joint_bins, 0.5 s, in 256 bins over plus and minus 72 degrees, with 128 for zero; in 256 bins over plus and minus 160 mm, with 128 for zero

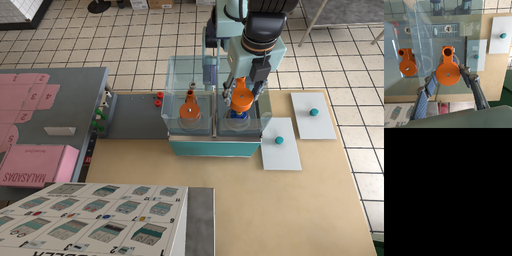R joints -2 22 -10 91 4 68 -21, 530 -49 339, -1 0 -100, -22 98 0, 65. Torso joints 348. Base. Camera 827 -144 780, -41 -8 -91, -4 100 -7

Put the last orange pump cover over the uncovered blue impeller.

128 133 129 134 129 117 127 102 128 128 128 128
